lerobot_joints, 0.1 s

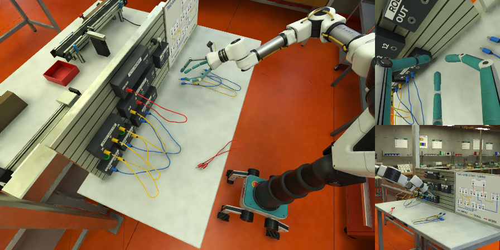R joints 61 69 -87 108 20 -27 -119, 708 -307 176, 79 24 -56, -53 -19 -83, 35, tips 0 -24 199, 21 12 200, -21 12 200. Torso joints 475. Base. Camera 484 374 899, 14 -47 -87, -95 -31 2
{"j1.pos": 60.8, "j2.pos": 68.9, "j3.pos": -87.0, "j4.pos": 107.9, "j5.pos": 20.0, "j6.pos": -26.8, "j7.pos": -118.7, "grip.pos": 20, "thumb_x.pos": 0.0, "thumb_y.pos": -23.9, "thumb_z.pos": 199.2, "index_x.pos": 20.9, "index_y.pos": 12.4, "index_z.pos": 199.8, "middle_x.pos": -20.7, "middle_y.pos": 11.9, "middle_z.pos": 199.5, "t1.pos": 475.1, "forward.pos": 0.0, "left.pos": 0.0, "turn_left.pos": 0.0}

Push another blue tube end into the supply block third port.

{"j1.pos": 67.1, "j2.pos": 68.9, "j3.pos": -97.4, "j4.pos": 99.7, "j5.pos": 36.3, "j6.pos": -17.1, "j7.pos": -134.7, "grip.pos": 20, "thumb_x.pos": 0.0, "thumb_y.pos": -23.4, "thumb_z.pos": 199.2, "index_x.pos": 20.8, "index_y.pos": 12.4, "index_z.pos": 199.8, "middle_x.pos": -20.7, "middle_y.pos": 11.8, "middle_z.pos": 199.6, "t1.pos": 475.1, "forward.pos": 0.0, "left.pos": 0.1, "turn_left.pos": 0.0}
